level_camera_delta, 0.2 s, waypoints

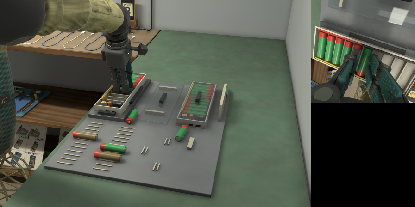R -96 484 1110, 6 96 26, -24 27 -93, 23. Camera 541, 1 44 90, 100 -1 0

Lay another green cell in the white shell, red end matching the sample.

R500500500500500500510
